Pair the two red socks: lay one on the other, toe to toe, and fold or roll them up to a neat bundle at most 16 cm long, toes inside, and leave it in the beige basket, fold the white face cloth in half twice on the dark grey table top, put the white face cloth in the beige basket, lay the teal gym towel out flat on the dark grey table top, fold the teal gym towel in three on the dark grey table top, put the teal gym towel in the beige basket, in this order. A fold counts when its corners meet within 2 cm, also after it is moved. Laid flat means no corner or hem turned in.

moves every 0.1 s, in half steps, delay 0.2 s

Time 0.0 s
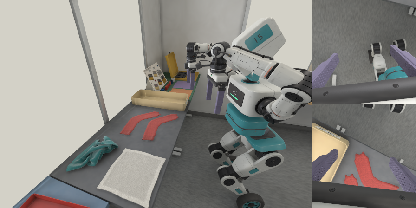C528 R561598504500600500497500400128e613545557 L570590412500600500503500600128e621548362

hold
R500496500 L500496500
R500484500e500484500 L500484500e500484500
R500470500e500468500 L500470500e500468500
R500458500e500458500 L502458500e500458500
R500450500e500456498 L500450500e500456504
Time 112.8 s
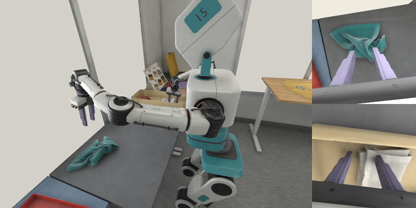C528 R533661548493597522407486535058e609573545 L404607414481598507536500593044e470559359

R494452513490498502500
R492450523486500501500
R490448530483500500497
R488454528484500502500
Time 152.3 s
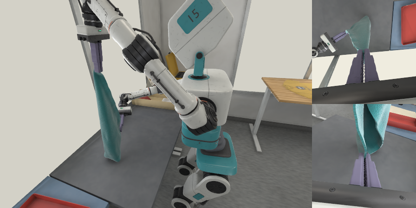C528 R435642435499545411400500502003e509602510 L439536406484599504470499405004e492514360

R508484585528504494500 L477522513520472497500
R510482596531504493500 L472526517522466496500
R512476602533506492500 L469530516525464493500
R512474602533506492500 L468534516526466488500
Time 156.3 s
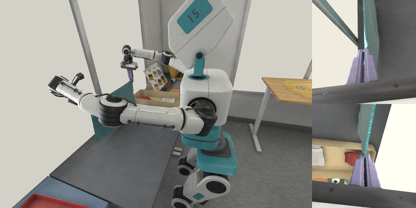C528 R446596542496597523407488535003e521550528 L404592436504572569594522472004e465555351

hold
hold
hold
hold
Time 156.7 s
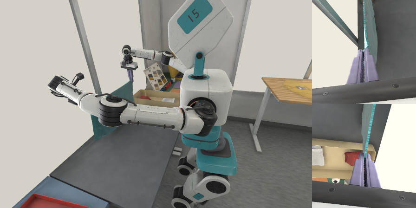C528 R446596542496597523407488535003e521550528 L404592436504572569594522472004e465555351

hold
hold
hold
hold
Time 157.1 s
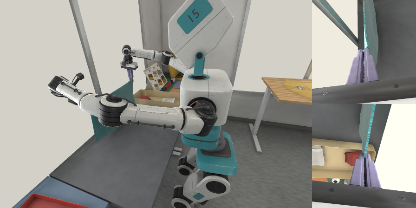C528 R446596542496597523407488535003e521550528 L404592436504572569594522472004e465555351

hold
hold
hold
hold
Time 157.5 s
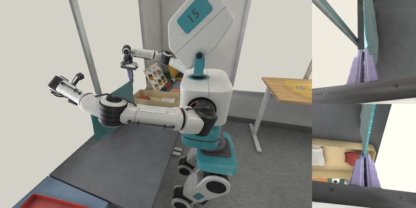C528 R446596542496597523407488535003e521550528 L404592436504572569594522472004e465555351

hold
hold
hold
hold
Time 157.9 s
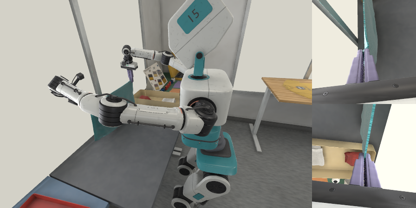C528 R446596542496597523407488535003e521550528 L404592436504572569594522472004e465555351

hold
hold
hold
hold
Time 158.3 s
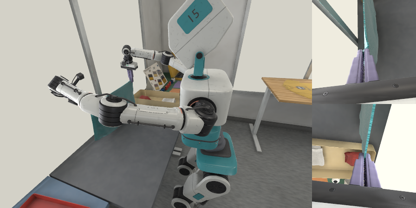C528 R446596542496597523407488535003e521550528 L404592436504572569594522472004e465555351

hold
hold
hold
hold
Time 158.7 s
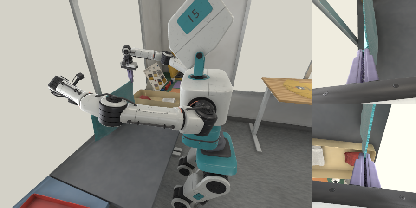C528 R446596542496597523407488535003e521550528 L404592436504572569594522472004e465555351

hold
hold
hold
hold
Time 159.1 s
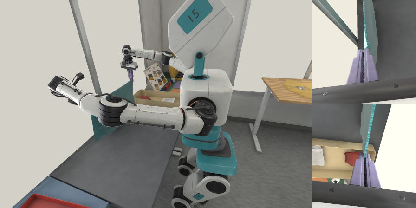C528 R446596542496597523407488535003e521550528 L404592436504572569594522472004e465555351

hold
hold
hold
R523514494501502491500 L524512489499502492500
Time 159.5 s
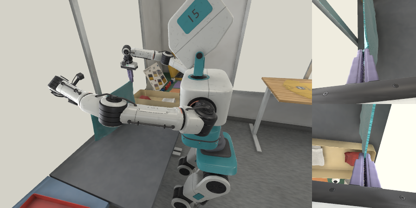C528 R446596542496597523407488535003e521550528 L404592436504572569594522472004e465555351

R551528483500502483500 L549528478498506484500
R571536474500502483500 L569538468499508481500
R584538469499500485500e550498543 L585540464500508483500e513514427
R594538465e564492547 L592540462499508485500e521510420
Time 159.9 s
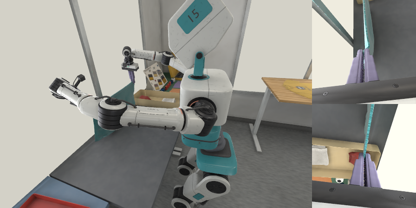C528 R451599540502597524407494535003e522551529 L409595434509572568594517470004e466556347

R598536464498498494500e570500546 L596538460500508489500e525512418
R598538464499498496500 L594540461499508492500e528516426
R594540465499498496500 L592542462499508492500e529518434
R588546467499496496500 L589550463500508494500e532520437
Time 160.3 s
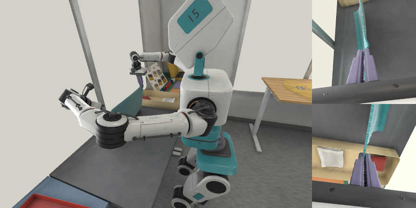C528 R470608533508597524406499534003e535551540 L428604427520571568593508465004e470560330

R584554469499496496500 L584558467501506497500e532522443
R579560471499496496500 L578564469500506500500
R575564472499496496500 L574568469499506503500
R571564472499494496500 L572570469501504502500
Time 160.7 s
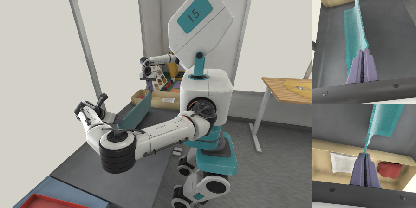C528 R489617525508597524405500531003e548555547 L447614420525569568592505461004e477564316

R569566472498494494500 L569570472501504504500
R566566476498496490500 L565570474500506504500
R560566478498496488500 L561570475499506503500e525516476
R558566479500496487500 L557570475501504502500
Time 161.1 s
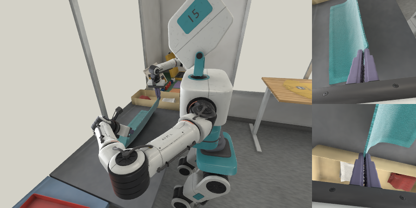C528 R506633519510597523404503527003e557563551 L464631413525569568590508458004e487572304

R556564479500496487500 L553568476501504504500
R554562480496494489500 L554568478501506504500
R553560481492496490500 L552564479500506504500
R551556481488496492500 L548558480500504504500
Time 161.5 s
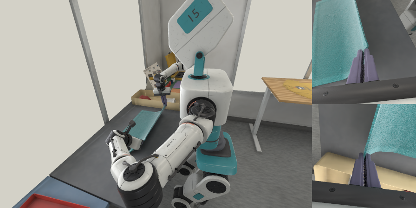C528 R516645515517596523404511525003e557567552 L475644409525569568589510456004e491575300

R547550483486496497500 L546554481500504504500
R541542485487496499500 L541548483501504504500
R536534487487496499522 L535538485501504502521
R528520490 L529522487
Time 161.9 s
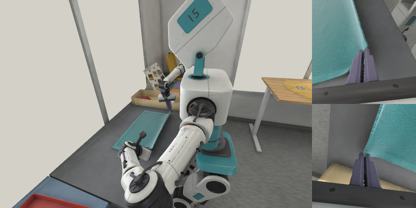C528 R528659510520597515404517520003e564573553 L486658404526569567587514453004e496580296

R524506491497500499540 L524506489498502501540
R523498492499500498540 L522498490498500501540
R520492491497498499535 L520492491498502501540
R512472493492488490500 L511474496500514500523
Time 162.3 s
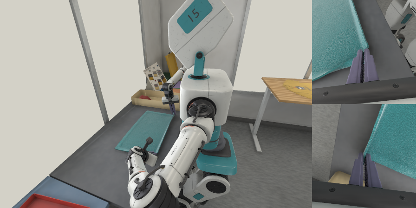C528 R533662508521597511403518519015e568575554 L492662402526569567587514452006e498580295

R502454499487480481500 L504452500503524501500e488486507
R496450501486476480500 L498446501503526501500
R497452497489480481500 L496450501502522499500
R492456477496498489500 L485458506493506494500
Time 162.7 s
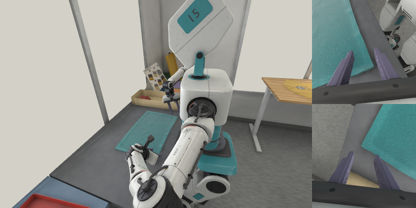C528 R536656507527596507404526509050e570574554 L494656401531569565582515444050e499578294

R481458454501520497500e450476491 L468460512482488492500
R469456428506536500500e424466483 L451456518472474487500
R462454408511546500497 L439454520466464483497
R455464395513552500500 L429464522463458482500
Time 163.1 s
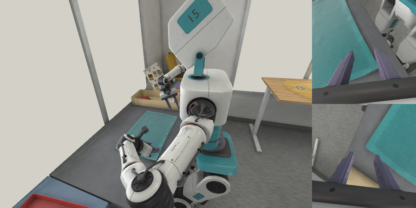C528 R533646502534594504406534507050e562570553 L491646402537572559579509440050e495575297

R455478389510556498500 L427478523461456480500e443454559
R453492385510558498500 L426490525461452480500
R453500385510558498500e400482430 L424498526461450482497
R453502383511558496500e409480427 L424502524464448483500
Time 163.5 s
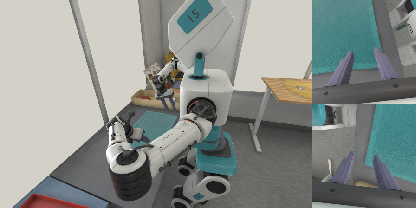C528 R524638480536593500416532544047e538563544 L476639407532582548593484467049e484567307

R451502384511558496500 L425500523465448485500
R451502384511558496497 L426500525464446490500
R453502383511558496500 L424500526465446492500
R451502386512558493500 L425502523466446494497e474470591
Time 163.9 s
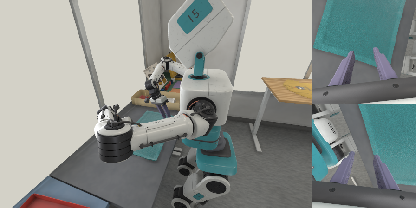C528 R514638455537593493444528578047e517559527 L460638412528590534594467510046e473559324

R450502386512558493500 L425502523466444495500
R451502386512558491500 L424498526467444497500
R451502384512556491500 L426498525468446499500
R450498386512556491500 L426496525468446501500
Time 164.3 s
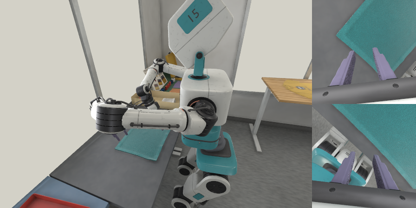C528 R504638430538592487483520596044e504558507 L443639418522596520578471555043e467554343

R454494393511552490500 L429492522470448505500
R462494416507542491500 L444492516476458505500
R472496442504530494500 L460494513484470504500
R483498470504516499500 L479498506492484503500
